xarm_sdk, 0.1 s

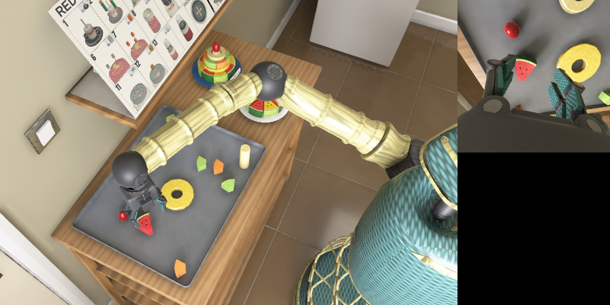R 811 115 939, -2 -2 -100, -67 -74 3, 72. Camera 481 570 2036, 11 -53 -84, -97 -22 1
arm.set_servo_cartesian([810.5, 115.5, 938.5, 178.5, 0.4, -42.2])
arm.set_gripper_position(549)

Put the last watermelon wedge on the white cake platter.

arm.set_servo_cartesian([819.9, 133.8, 931.3, 179.3, -0.2, -41.3])
